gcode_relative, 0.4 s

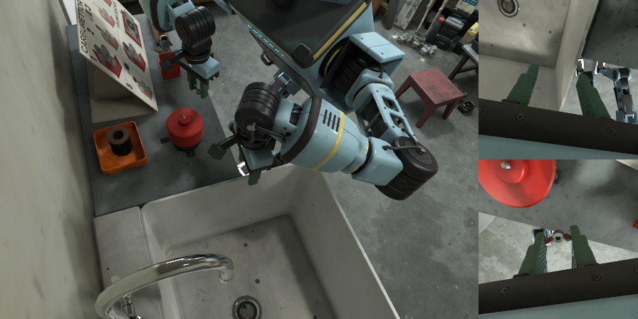R 403 -16 123, 0 0 -100, 18 -98 0, 33. L 474 283 177, 0 0 -100, -34 -94 0, 54. Base. Camera 781 568 878, -37 -38 -85, -78 62 6

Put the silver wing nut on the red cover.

T1 G91 G1 X61.0 Y35.0 Z18.4 A0.0 B0.0 C0.0 S23.6
